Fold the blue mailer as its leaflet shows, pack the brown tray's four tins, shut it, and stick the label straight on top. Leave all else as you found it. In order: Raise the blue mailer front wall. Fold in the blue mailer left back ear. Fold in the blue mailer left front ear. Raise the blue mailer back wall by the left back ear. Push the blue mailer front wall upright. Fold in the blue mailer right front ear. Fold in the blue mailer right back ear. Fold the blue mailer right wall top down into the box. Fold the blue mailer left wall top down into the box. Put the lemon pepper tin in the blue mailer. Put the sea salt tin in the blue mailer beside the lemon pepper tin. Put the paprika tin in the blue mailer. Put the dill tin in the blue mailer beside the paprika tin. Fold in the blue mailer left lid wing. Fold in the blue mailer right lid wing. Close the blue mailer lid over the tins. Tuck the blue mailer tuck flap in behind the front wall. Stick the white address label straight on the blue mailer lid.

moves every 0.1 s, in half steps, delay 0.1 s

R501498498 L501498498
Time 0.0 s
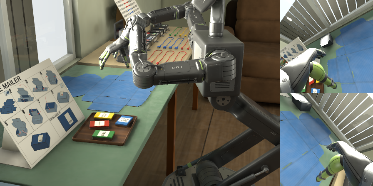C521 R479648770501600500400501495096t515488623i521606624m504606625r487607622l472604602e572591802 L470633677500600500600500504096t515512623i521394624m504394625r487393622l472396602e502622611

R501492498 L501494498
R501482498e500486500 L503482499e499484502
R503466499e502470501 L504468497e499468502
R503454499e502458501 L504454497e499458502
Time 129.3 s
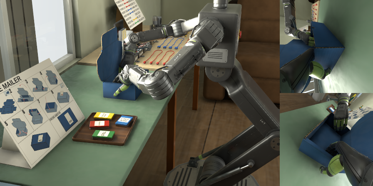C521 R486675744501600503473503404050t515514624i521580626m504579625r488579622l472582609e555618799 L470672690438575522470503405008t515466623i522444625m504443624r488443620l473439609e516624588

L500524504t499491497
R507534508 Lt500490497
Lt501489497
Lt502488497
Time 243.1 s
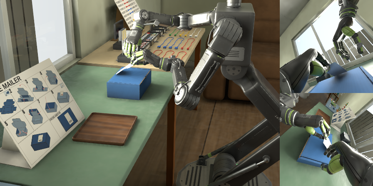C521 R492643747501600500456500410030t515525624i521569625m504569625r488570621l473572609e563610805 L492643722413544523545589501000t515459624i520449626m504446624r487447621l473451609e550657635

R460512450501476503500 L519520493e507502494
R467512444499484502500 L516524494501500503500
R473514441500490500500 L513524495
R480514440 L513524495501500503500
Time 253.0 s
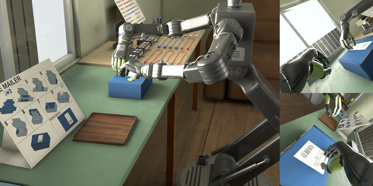C521 R478656725499600500475500403027t516527624i521569625m504569625r488570621l473572609e548615783 L485641663452574547552567448014t515468624i521438625m504439625r487439622l473436609e561602567

hold
R506516505t498493500
R520514501
R535512497t498492501i501501500
R543510494t499495501m500503501
R545510495
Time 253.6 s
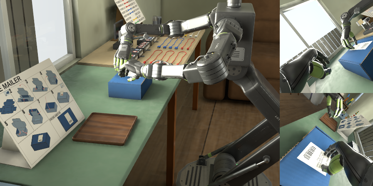C521 R482656725499600500474500403033t512521624i521569625m504570625r488570621l473572609e549616785 L485642663452574547552567448014t515468624i521438625m504439625r487439622l473436609e561602567

R544508492t503499500
R544508492t504501500
R542508491t504502500m500501501
R542508491t503503500i499500500
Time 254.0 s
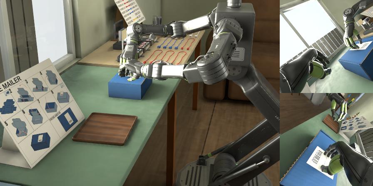C521 R490656723499600500475500403035t513520624i522570625m504571625r488570621l473572609e553618789 L485641663452574547552567448014t515468624i521438625m504439625r487439622l473436609e561602567

R542508491t503503500m501501501
R538508494t502503500
R526506497t502503500m501501501
R513506500
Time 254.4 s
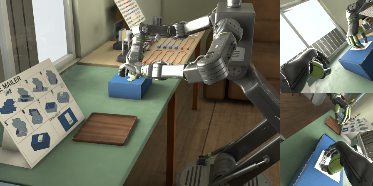C521 R497656721499600500475500403032t515523624i521570625m504570625r488570621l473572609e556620792 L485641663452574547552567448014t515468624i521438625m504439625r487439622l473436609e561602567

Rt501502500
hold
R503488504500500500500t501493500i500507500m500509501r500508500l500508500
R507450514501504498500t501484500i500515500m500516501r500514500l500515500
R512416535498512499500t499485500m500516500r500513500
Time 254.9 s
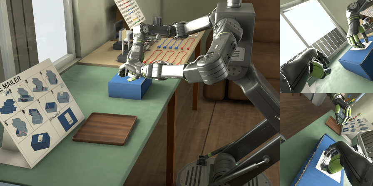C521 R497656721500600501475500403033t516523624i521571625m505572626r487572621l473574610e557620793 L485642663452574547552567448014t515468624i521438625m504439625r487439622l473436609e561602567

R523428573498526499500t499492500m500507499
R530456605500536500500r500503500 L504498502
R535470623501542498500m500498499
R535476621499542497500
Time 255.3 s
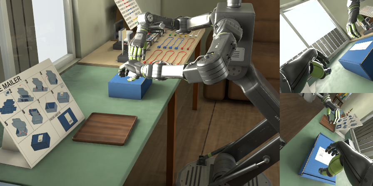C521 R501642735500600500458500409061t515509625i521584625m504586625r487584621l473587609e564614804 L485642663452574547552567448014t515468624i521438625m504439625r487439622l473436609e561602567

R533478622499544497500e593470566
R530480609500540500500
R520486565500524500500
R508496521
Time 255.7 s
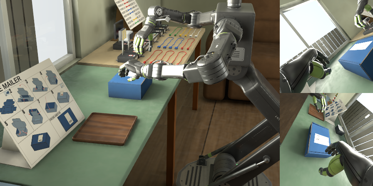C521 R508637760500600500432500427060t515509625i521584625m504584625r487585621l473587609e583608818 L485642664452574547552567448014t515468624i521438625m504439625r487439622l473436609e561602567

R500500500
hold
hold
hold
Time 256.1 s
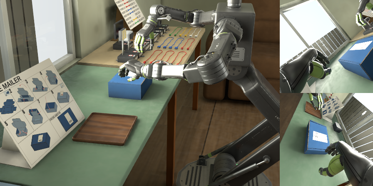C521 R508637763501600499430500429060t515509625i521584625m504584625r487585621l473587609e585608819 L485642663452574547552567448014t515468624i521438625m504439625r487439622l473436609e561602567

R504498502
hold
R502498501
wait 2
Lt500501500i500499500m500498500r500498500l500499500
L504492500497502496500t500513500i500487500m500487500r500487500l500487500
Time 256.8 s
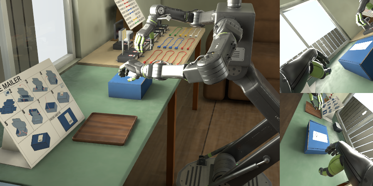C521 R508637763501600500430500429060t515509625i521584625m504584625r487585621l473587609e585608819 L485642664452574547552567448014t515468624i521438625m504439625r487439622l473436609e561602567

L506488496493504492500t500518500i500482500m500482500r501487500l499484500
R502498501 L507484494490504493500r501489500l500487500
L507484494492504494500r500492500l500493499
L508486497493504492500
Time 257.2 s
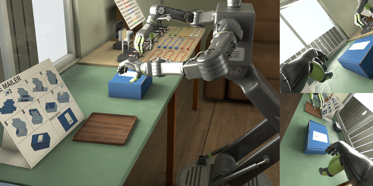C521 R508637763501600500430500429060t515509625i521584625m504584625r487585621l473587609e585608819 L486640663456578545554563444046t515483625i521422625m504423625r488426622l472421610e560598567

L508486497493504492500
L506484496493504492500
L509486495493504492500
L508486497490504493500
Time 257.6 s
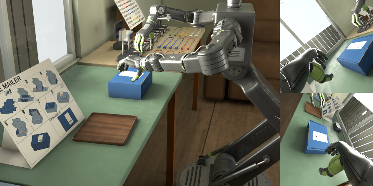C521 R508637763501600500430500429060t515509625i521584625m504584625r487585621l473587609e585608819 L487637662462583542555556439050t515486624i521420625m504421625r487421622l472418609e560593566

L508486497492506494500
L505490498495504496500
hold
hold
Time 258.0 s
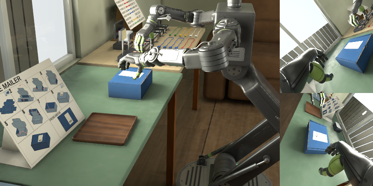C521 R508637763501600500430500429060t515509625i521584625m504584625r487585621l473587609e585608819 L488635661467586538556551434050t515486624i521420625m504421625r487421622l472418609e561591566

hold
hold
hold
L504496500
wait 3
